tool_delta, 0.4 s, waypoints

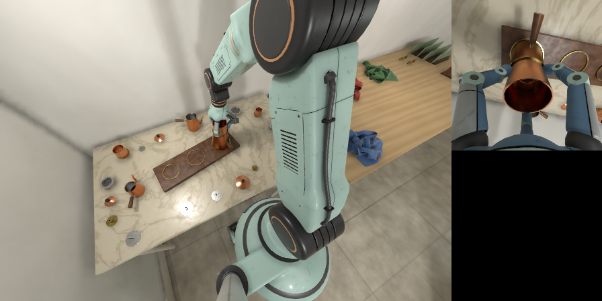R -26 552 454, 0 100 -1, -96 0 -27, 58, tips 0 -36 146, 32 19 146, -33 19 146. Base. Camera 701, 0 86 51, 100 0 0

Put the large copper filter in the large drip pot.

R500500512500500500485t500529488i463479480m536479482 B500500500
